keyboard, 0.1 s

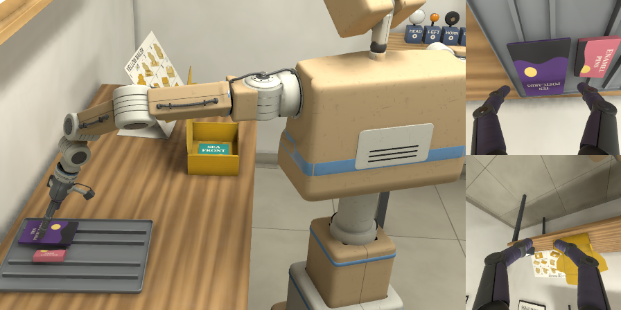R 457 843 1783, -52 77 37, -58 0 -82, 36, tips 0 -26 146, 0 26 147. L -464 979 1364, -37 93 2, -6 0 -100, 115, tips 0 66 146, 0 -65 147. Base. Camera 1048, 2 49 87, 100 -3 0

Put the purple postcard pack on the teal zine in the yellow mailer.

L> x1 index 0 2 0
